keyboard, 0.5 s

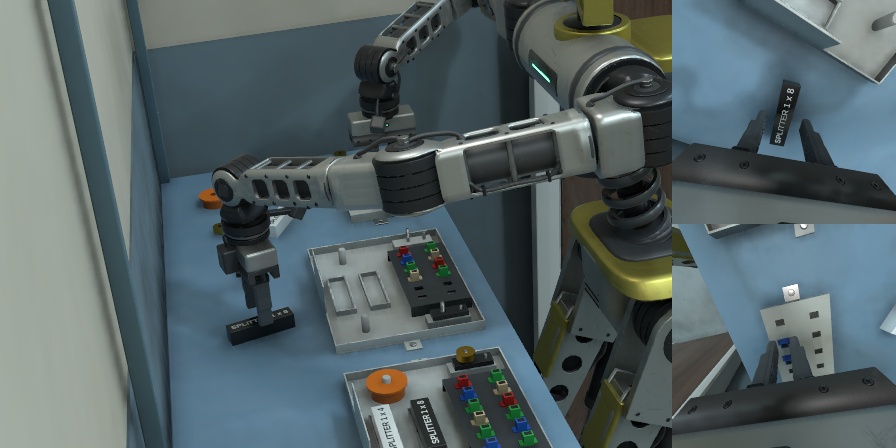R 7 839 1799, 0 100 -1, -99 0 -16, 18. L -197 853 1411, 0 100 0, 39 0 -92, 46. Base. Camera 897, -4 46 89, 100 10 0

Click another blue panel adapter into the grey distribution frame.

R> f24 w7
